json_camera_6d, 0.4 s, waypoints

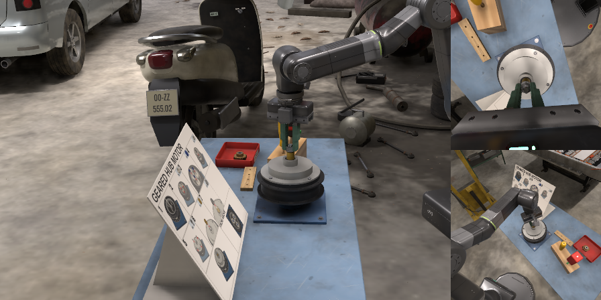R 170 -12 1650, 4 92 38, 89 13 -43, 18. Base. Camera 806, -4 -92 -38
{"arm": {"position": [0.170, -0.012, 1.650], "rotation": [0.444, -0.359, 0.821, 0.895, 0.133, -0.426], "gripper": 0.018}, "base": [0.000, 0.000, 0.000]}

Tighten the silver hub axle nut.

{"arm": {"position": [0.171, -0.012, 1.650], "rotation": [0.631, -0.317, 0.708, 0.775, 0.216, -0.594], "gripper": 0.030}, "base": [0.000, 0.000, 0.000]}
